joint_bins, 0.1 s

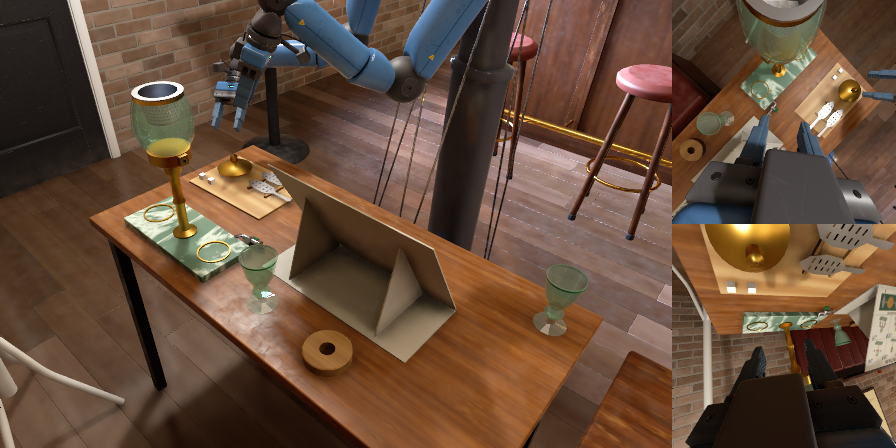R joints 27 7 82 49 -79 101, 540 -264 917, 48 59 -65, -74 67 6, 56. L joints -17 24 106 7 -110 -15, 574 35 1119, 30 -21 -93, -58 -82 0, 42. Torso joints 801. Base. Camera 888 1044 1551, -38 -71 -59, -89 46 2

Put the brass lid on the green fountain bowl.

127 128 130 122 127 118 151 128 128 128 128 128 128 113 128 128 128 128
